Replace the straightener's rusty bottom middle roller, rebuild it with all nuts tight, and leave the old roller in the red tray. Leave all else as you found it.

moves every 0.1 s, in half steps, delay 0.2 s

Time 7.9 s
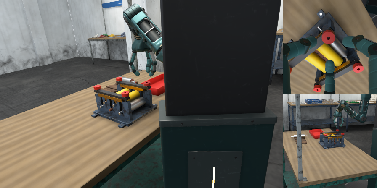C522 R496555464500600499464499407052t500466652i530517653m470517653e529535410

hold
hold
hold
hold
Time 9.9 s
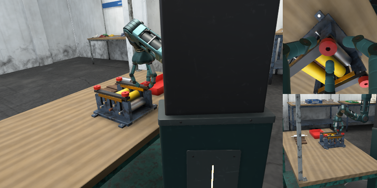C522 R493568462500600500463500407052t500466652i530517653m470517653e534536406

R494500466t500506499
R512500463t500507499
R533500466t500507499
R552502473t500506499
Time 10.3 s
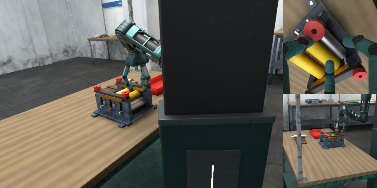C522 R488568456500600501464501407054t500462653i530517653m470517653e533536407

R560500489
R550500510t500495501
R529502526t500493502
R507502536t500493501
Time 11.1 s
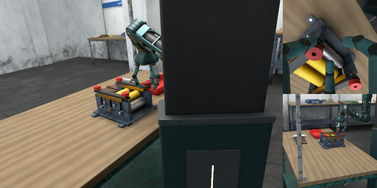C522 R497568458501600500462500407054t500463653i530517653m470517653e539536403

R457502490t500505499
R472502476t500507499
R494500466t500508498
R513498462
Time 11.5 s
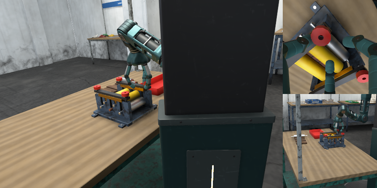C522 R488568458500600500463500407055t500461653i530517653m470517653e533536407

R532500469t500506499
R550500474t500506499
R555500489
R549502508t500493502
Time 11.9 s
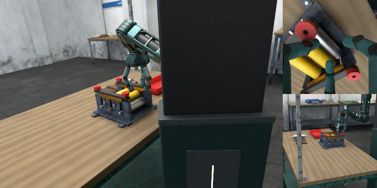C522 R490568453500600500465500406047t500473650i530517653m470517653e536536405

R529502526t500491502
R509502535t500491502
R486500536t500493501
R469498530t500493501
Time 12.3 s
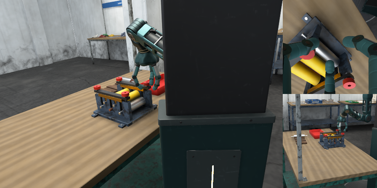C522 R498568454500600500463500407049t500469652i530517653m470517653e541535401

R456500520
R453502505
R460500491t500504500
R472500476t500507500
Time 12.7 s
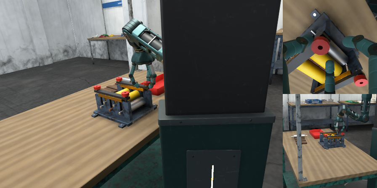C522 R493568460500600500463500407056t500459653i530517653m470517653e535536405

R492500467t500508500
R512500463t500508499
R533500466t500508498
R550502474t500507498
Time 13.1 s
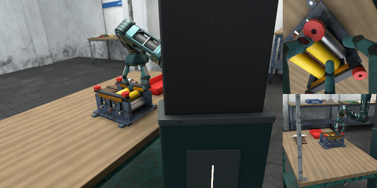C522 R487567456499600501464501407054t500462654i530517653m470517653e533536407

R560500489
R550500507t500494502
R529502526t500491502
R506502534t500492502
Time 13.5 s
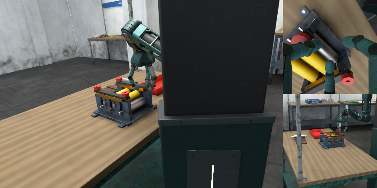C522 R495567451500600500464500407046t500475650i530517653m470517653e539536403

R484500534
R469498530t500495501
R457500519
R453502505t500503499
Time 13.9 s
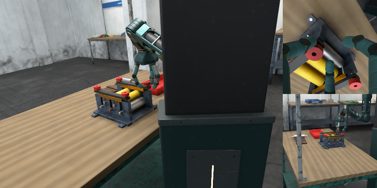C522 R496567459500600500462500407055t500461653i530517653m470517653e537536404

R459500489t500505499
R472500476t500507499
R491500465t500508499
R511500462t500509499
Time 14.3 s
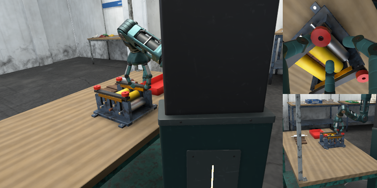C522 R489567459500600500463500407056t500460653i530517653m470517653e533536407

R532500464t500509498
R549500472
R557500488
R549500508t500494502
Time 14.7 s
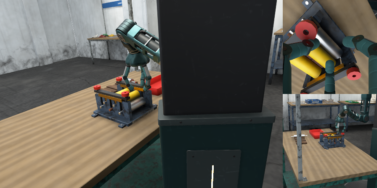C522 R490567453500600500465500406047t500473651i530517653m470517653e536536405

R529502526t500492502
R506502534t500491502
R484502534t500492502
R471500529t500493502
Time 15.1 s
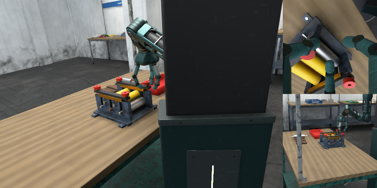C522 R499567455500600500463500407049t500470651i530517653m470517653e540536402

R472498519t500496501
hold
R493502500t500502500
Rt500504499
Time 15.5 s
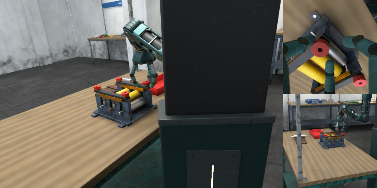C522 R495567460500600500462500407055t500461653i530517653m470517653e536536405

Rt500505499
R495500496t500506499
R481500496t500507499
R466500496
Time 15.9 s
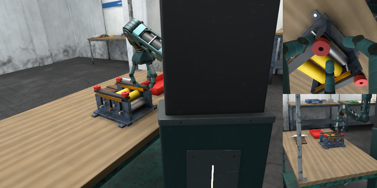C522 R495567460500600500463500407055t500461653i530517653m470517653e535536405

R462500487t500509498
R471500474t500510498
R493500464t500509498
R512500461t500508498
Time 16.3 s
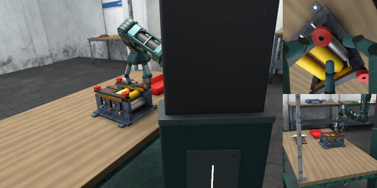C522 R488567458500600500463500407053t500464653i530517653m470517653e532536407

R533500466
R545500474t500502499
R549500491t500496501
R540502509t500493502
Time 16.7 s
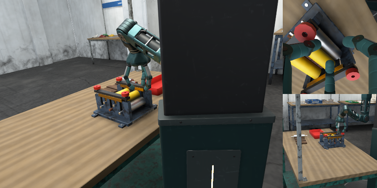C522 R491567452500600500464500407046t500475650i530517653m470517653e536536405

R524502525t500492502
R506502534t500492502
R491500552t500492502
R483498562
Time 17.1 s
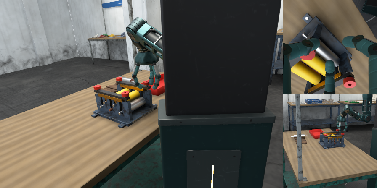C522 R498567455500600500463500407050t500468652i530517653m470517653e539536402

R487500545
R495500518t500501500
Rt500502500
hold
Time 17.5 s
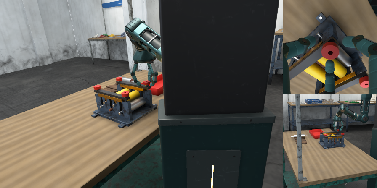C522 R496567464500600500463500407053t500463653i530517653m470517653e534536406

hold
hold
Rt500506500i495497500m505497500
Rt500512500i490494500m510494500
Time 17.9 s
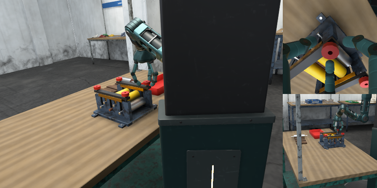C522 R496567464500600500463500407052t500465653i530517653m470517653e534536407

Rt500513500i489494500m511494500
Rt500511500i490494500m510494500
Rt500504498i495497498m505497498
Rt500507497i491495496m509495496
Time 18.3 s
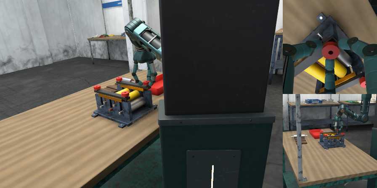C522 R496567464500600500463500407031t500477653i521512653m479512653e534536407

Rt500511494i486492492m514492492
hold
R500500500500486500500t500510496
R500500500500462500500
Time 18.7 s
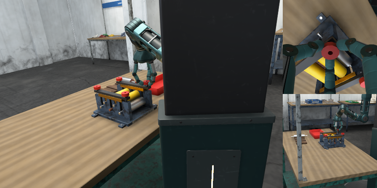C522 R496567464500600500463500407026t500480652i519511652m481511652e534536407

R500498500500442500500
R500498500501436502500m512493494
R500498500501436502500
R500500500500436500500
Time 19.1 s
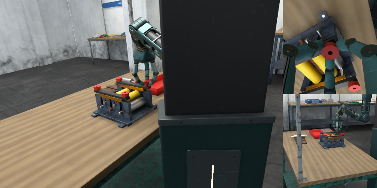C522 R496567464500600500498500400026t500480652i519511652m481511652e538536403

R501488502500450500500
R504468502
R518466517501504502500
R540484538500524500500
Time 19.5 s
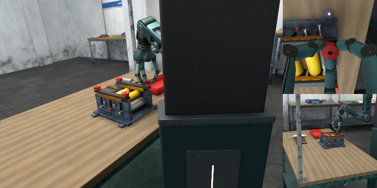C522 R496565464500600500530500405026t500480652i519511652m481511652e539536401

R555508550500534500500
R554524553500536500500
R550536546500536500500
R544542540502536499500
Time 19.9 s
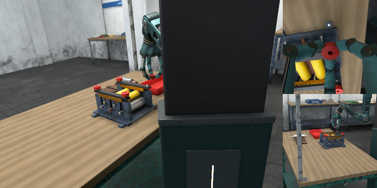C522 R504563472499600500514500401026t500480652i519511652m481511652e537536403

R539546537502536499500
R536546536502536499500
R536546536500536500500
R539546537499536498500
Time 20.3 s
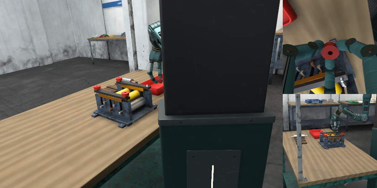C522 R513572480499600500488500401026t500480652i519511652m481511652e536536405

R542546537502536499500
R540548538502536499500
R540554538500536500500
R540562538500536500500
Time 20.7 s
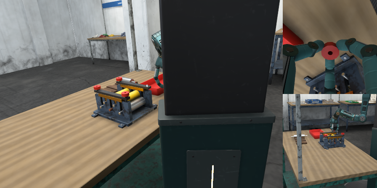C522 R523583489499600500460500408026t500480652i519511652m481511652e534536410

R532562529502528499500
R517554515502516499500
R505536504502506499500
R500518500
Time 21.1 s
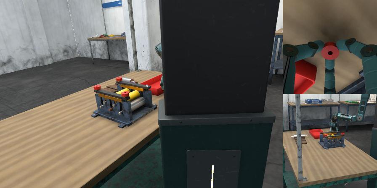C522 R529596495499600500443500418026t500480652i519511652m481511652e533535416

R499504498
hold
hold
Rt500505498i494496497m506496497
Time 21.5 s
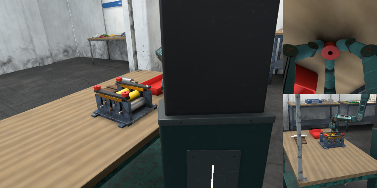C522 R529598495500600500442500419026t500480652i519511652m481511652e533535416

Rt500499500i499500500m501500500
Ri501500500m499500500
Rt500498500i501501500m499501500
R500498500t500498500i502501500m498501500
R500492500t500497500i502501500m498501500
R500472500t500491500i507504500m493504500
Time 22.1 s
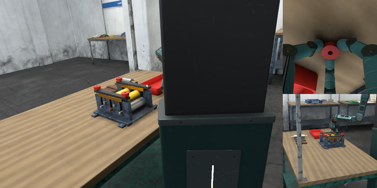C522 R529598495500600500442500419029t500478652i520512652m480512652e533535416

R493452500t500490500i508505500m492505500
R466438499500496500500
R434434498500492500500
R411436497500490500500
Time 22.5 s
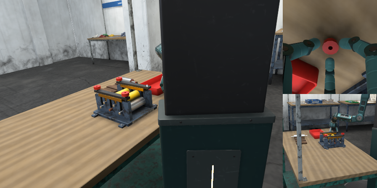C522 R528591495500600501442500418046t500468652i527516652m473515652e533535416

R402440498498490501500
R401442499498488501500
R401442499498486501500
R401442496500486500500
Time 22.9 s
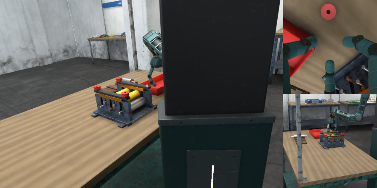C522 R510578494500600501448501415051t500466652i529517652m471517652e527534421

R401442496500486500500
R400444497498488501500
R398446498498488501500
R395450498498486501500
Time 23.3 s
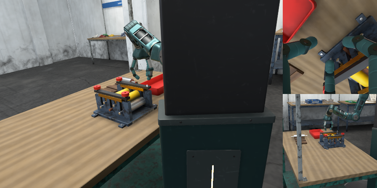C522 R489566494500600501457501410051t500466652i529517652m471517652e517530429

R397462497500486500500
R416498496500488500500
R440534497500490500500
R470554498
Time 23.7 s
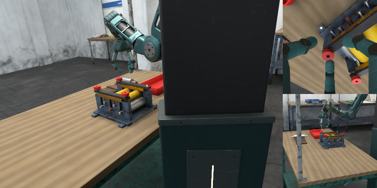C522 R470557493500600500465500406051t500466652i529517652m471517652e507525434

R490554499499498503500
R500536500
hold
hold
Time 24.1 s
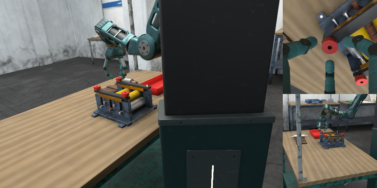C522 R462566493500600500469500405051t500466652i529517652m471517652e504524433

R502500499
R498500497
R481502482
R462502465
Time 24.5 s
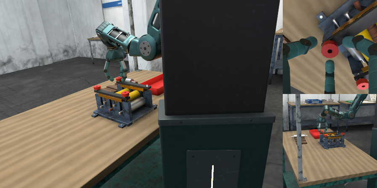C522 R462568493500600500469500405051t500466652i529517652m471517652e504525433

R463502462
R474500465
R494502463t500506499
R515502461499500498500t500508499
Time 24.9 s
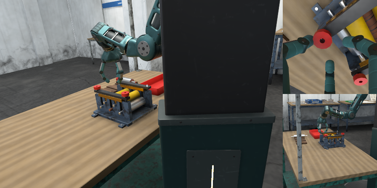C522 R455568487499600501469500405055t500460653i529517652m471517652e501524431

R535502467t500509498
R554502476
R560500493t500501500
R549500513t500495502
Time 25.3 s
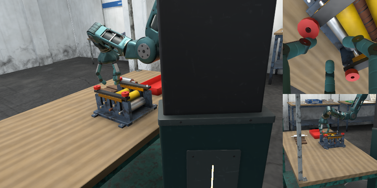C522 R456568481500600501471501404047t500472651i529517652m471517652e506527426

R529502529t500494502
R503502534t500495501
R483502533
R469498526t500497501
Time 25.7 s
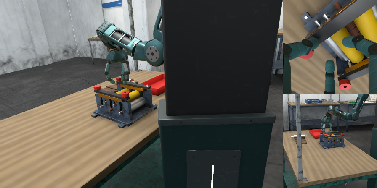C522 R465568483500600500469500405049t500469652i529517652m471517652e509528426

R455496516t500498501
R451500502
R455502487t500505499
R469502472t500507498
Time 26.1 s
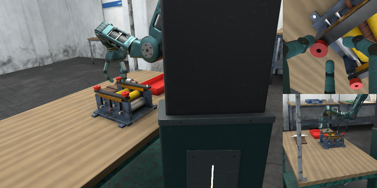C522 R460567488500600500468500405055t500460654i529517652m471517652e503525431

R493500464t500509498
R515500461t500509498
R535500467t500509498
R554500476t500507498
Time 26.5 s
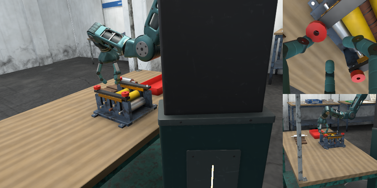C522 R454568485500600501469501405054t500461653i529517652m471517652e501525430

R557500496
R547502512t500495502
R525502527t500493502
R502502532t500494502
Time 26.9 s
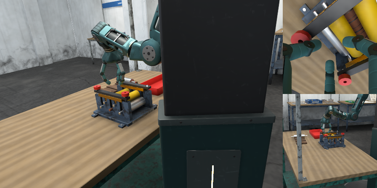C522 R461567480500600501470501405046t500474650i529517652m471517652e507528426

R482500531t500496501
R469498526t500496501
R455498516t500497501
R449500503
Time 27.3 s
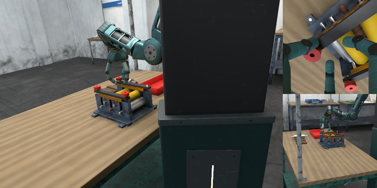C522 R464568486501600500469500405050t500467652i529517652m471517652e507527429

R455502487t500504499
R469502472t500506499
R494500463t500508498
R515500461t500508498
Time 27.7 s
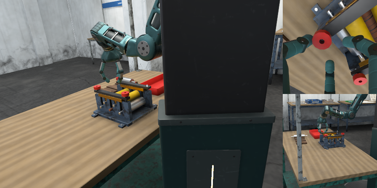C522 R455568488500600500469501405055t500460654i529517652m471517652e501524431

R535500467t500509498
R553502474t500508498
R560500493t500501500
R551500512t500495502
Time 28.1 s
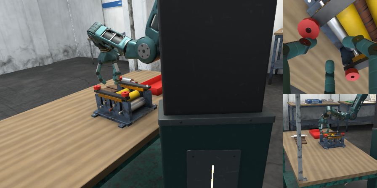C522 R455567482499600501471500404049t500469651i529517652m471517652e504526428

R529502526t500492502
R505504533t500494502
R481502532t500496501
R468498524
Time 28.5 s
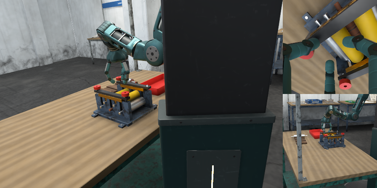C522 R465567483499600500469500405049t500470652i529517652m471517652e509528426

R456496513t500498500
R452500501
R457500486t500506499
R469500472t500508499
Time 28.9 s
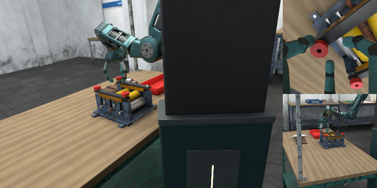C522 R461567488500600500468500405055t500461653i529517652m471517652e504525431

R492500462t500509498
R514500460t500510498
R535500467t500509498
R554500476
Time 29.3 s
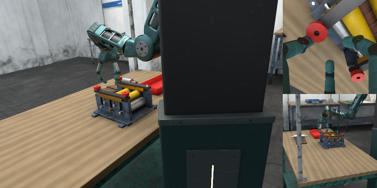C522 R454567484499600501470501405053t500463653i529517652m471517652e502525429

R556500494
R547502512t500495502
R526504528t500493502
R502502532t500493502
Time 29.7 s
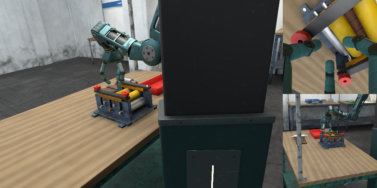C522 R463567480500600501470501405046t500473651i529517652m471517652e508528426

R481500529
R471498524t500495501
R472498516
R482500505
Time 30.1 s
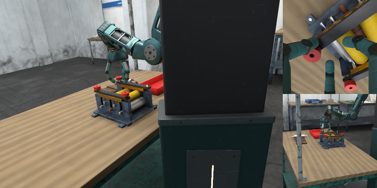C522 R464567487501600500468500405052t500464653i529517652m471517652e506526430

Rt500503499
Rt500504499
R498500497t500505499
Rt500506499
